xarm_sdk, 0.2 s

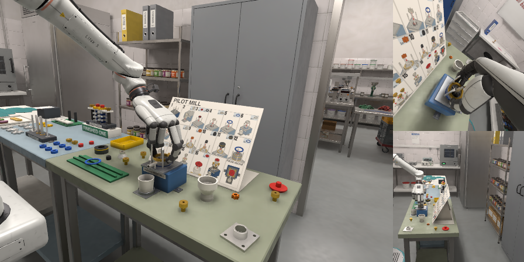R 523 -145 110, 0 -1 -100, 1 -100 1, 53, tips 20 28 176, 33 103 178, 9 104 178, -14 61 79, -31 60 72. Base. Camera 3 -631 371, 80 55 -25, 57 -82 5
arm.set_servo_cartesian([522.9, -145.3, 109.7, 179.5, -0.2, 0.5])
arm.set_gripper_position(334)
arm.move_thumb(19.9, 28.5, 176.3)
arm.move_index(33.4, 102.8, 177.7)
arm.move_middle(8.8, 103.8, 177.8)
arm.move_ring(-14.5, 61.2, 79.1)
arm.move_little(-31.3, 59.8, 72.4)
base.move(0.0, 0.0, 0.0)

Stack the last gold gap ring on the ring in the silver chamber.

arm.set_servo_cartesian([522.9, -145.4, 109.3, 179.6, -0.2, 0.5])
arm.set_gripper_position(242)
arm.move_thumb(20.9, 30.0, 176.2)
arm.move_index(33.4, 101.8, 178.2)
arm.move_middle(8.8, 102.2, 177.6)
arm.move_ring(-14.8, 61.7, 78.7)
arm.move_little(-30.6, 59.7, 72.5)
base.move(0.0, -0.1, 0.0)
